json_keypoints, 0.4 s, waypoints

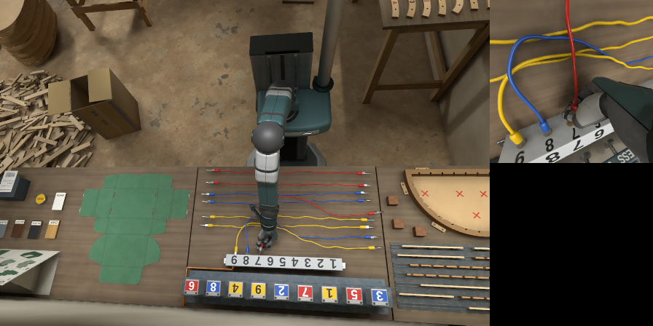R 607 -101 34, 68 -56 -47, -1 64 -77, 0, tips 18 43 122, 17 52 123, 7 44 65. Base. Camera 755 30 1388, -37 -14 -92, -5 99 -14
{"arm": {"points": [525.4, -33.6, 91.2, 606.8, -107.4, 42.0, 606.7, -94.6, 26.6], "thumb": [17.8, 43.1, 122.5], "index": [16.9, 52.4, 123.1], "middle": [6.8, 43.6, 64.8]}, "base": [0.0, 0.0, 0.000]}

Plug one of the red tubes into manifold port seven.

{"arm": {"points": [526.4, -32.2, 93.1, 607.1, -110.2, 47.7, 607.0, -89.5, 23.3], "thumb": [15.0, 26.4, 124.5], "index": [15.1, 66.5, 125.3], "middle": [6.4, 43.4, 73.2]}, "base": [0.3, 0.0, 0.001]}
